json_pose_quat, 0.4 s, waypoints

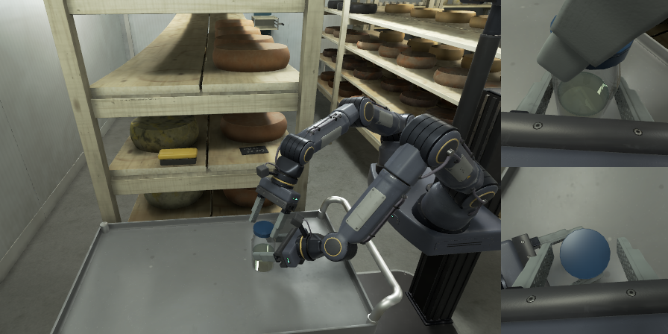R 648 239 995, 41 29 -86, 58 -82 0, 74. L 646 240 918, 74 -52 -43, -58 -82 0, 68. Camera 752 930 1569, -9 -87 -49, -100 10 0
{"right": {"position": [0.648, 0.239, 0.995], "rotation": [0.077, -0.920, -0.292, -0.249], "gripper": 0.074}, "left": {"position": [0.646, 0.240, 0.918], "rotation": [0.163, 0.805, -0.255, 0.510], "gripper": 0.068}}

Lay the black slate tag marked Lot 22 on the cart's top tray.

{"right": {"position": [0.531, 0.159, 1.034], "rotation": [0.062, -0.934, -0.211, -0.282], "gripper": 0.078}, "left": {"position": [0.646, 0.240, 0.917], "rotation": [0.161, 0.806, -0.255, 0.510], "gripper": 0.058}}
